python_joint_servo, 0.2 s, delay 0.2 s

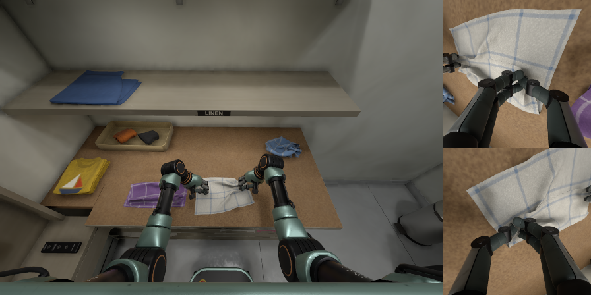R joints 15 -6 75 16 -87 -83, 510 -106 836, 4 37 -93, 10 92 37, 0, tips 0 -7 145, 12 1 145, -12 5 146. L joints 11 -7 78 20 -85 -82, 492 81 835, 6 -45 -89, -12 88 -46, 0, tips 0 11 143, 12 3 144, -12 4 144. Torso joints 836. Base. Head 0 50. Camera 131 0 1593, 64 0 -77, 0 -100 0
right.servo_j([0.266, -0.105, 1.301, 0.275, -1.512, -1.442])
right.gripper.move(0.000)
right.move_thumb(0.000, -0.007, 0.145)
right.move_index(0.012, 0.001, 0.145)
right.move_middle(-0.012, 0.005, 0.146)
left.servo_j([0.194, -0.123, 1.361, 0.348, -1.486, -1.439])
left.gripper.move(0.000)
left.move_thumb(0.000, 0.011, 0.143)
left.move_index(0.012, 0.003, 0.144)
left.move_middle(-0.012, 0.004, 0.144)
torso.move(0.836)
base.move(0.000, 0.000, 0.000)
head.move(0.002, 0.871)

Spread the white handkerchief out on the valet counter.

right.servo_j([0.217, -0.106, 1.339, 0.274, -1.503, -1.450])
right.move_thumb(0.000, 0.018, 0.130)
right.move_index(0.012, -0.015, 0.136)
right.move_middle(-0.012, -0.014, 0.136)
left.servo_j([0.135, -0.125, 1.407, 0.354, -1.477, -1.449])
left.move_thumb(0.000, -0.007, 0.133)
left.move_index(0.012, 0.016, 0.136)
left.move_middle(-0.012, 0.019, 0.135)
